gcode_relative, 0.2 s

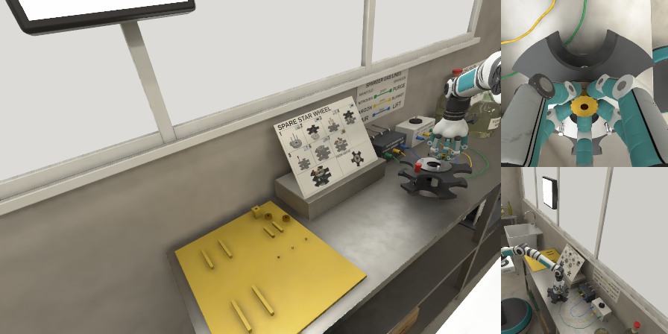R 470 -577 960, 0 0 -100, -31 95 0, 23, tips 0 -19 146, 18 -6 145, 12 16 146, -12 16 145, -19 -7 145. Base. Camera 105 424 1489, 78 -39 -48, -52 -84 -16

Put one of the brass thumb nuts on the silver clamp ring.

G91 G1 X0.9 Y0.3 Z-4.5 A0.0 B0.0 C0.0 S8.3
